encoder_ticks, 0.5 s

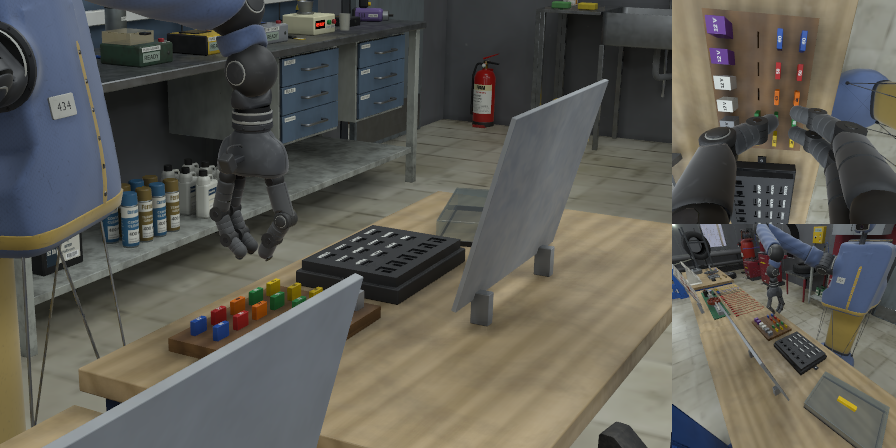R joints 135 51 -131 127 -71 19 -6, 608 -317 130, 1 1 -100, -97 25 -1, 13, tips 0 -19 177, 15 17 178, -15 17 178. Torso joints 598. Base. Camera 1141 -1852 624, -25 93 -27, 97 26 1
3585,2625,559,3490,1244,2263,1976,13,0,-19,177,15,17,178,-15,17,178,598,0,0,2048

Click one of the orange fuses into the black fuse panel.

3578,2636,557,3504,1246,2247,1981,13,0,-19,177,15,17,178,-15,17,178,598,0,0,2048
